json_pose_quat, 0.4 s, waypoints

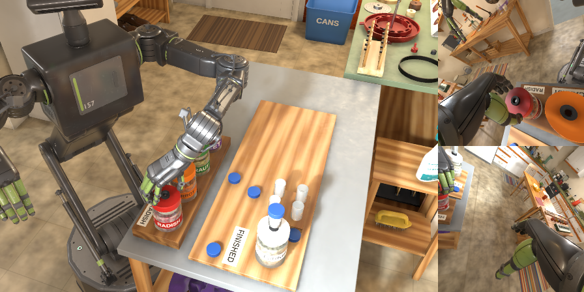R 359 -351 281, 0 0 -100, 100 0 0, 96, tips 15 -12 123, 21 106 124, 4 106 125, -13 107 122, -28 104 102. L 463 -42 159, 0 -1 -100, 36 93 -1, 62, tips 15 -8 124, 21 -84 126, 4 -85 125, -12 -86 121, -26 -82 111. Base. Camera 1112 -414 991, -56 48 -68, 65 76 0
{"right": {"position": [0.359, -0.351, 0.281], "rotation": [0.001, -0.707, -0.707, 0.000], "gripper": 0.096, "thumb": [0.015, -0.012, 0.123], "index": [0.021, 0.106, 0.124], "middle": [0.004, 0.106, 0.125], "ring": [-0.013, 0.107, 0.122], "little": [-0.028, 0.104, 0.102]}, "left": {"position": [0.463, -0.042, 0.159], "rotation": [0.000, 0.186, 0.983, -0.003], "gripper": 0.062, "thumb": [0.015, -0.008, 0.124], "index": [0.021, -0.084, 0.126], "middle": [0.004, -0.085, 0.125], "ring": [-0.012, -0.086, 0.121], "little": [-0.026, -0.082, 0.111]}, "base": [0.000, 0.000, 0.000]}

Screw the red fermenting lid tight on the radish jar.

{"right": {"position": [0.359, -0.352, 0.281]}, "left": {"position": [0.462, -0.043, 0.158], "rotation": [0.005, -0.167, 0.986, -0.007], "gripper": 0.053, "thumb": [0.015, -0.011, 0.125], "index": [0.021, -0.082, 0.126], "middle": [0.004, -0.081, 0.125], "ring": [-0.012, -0.083, 0.121], "little": [-0.028, -0.086, 0.109]}}
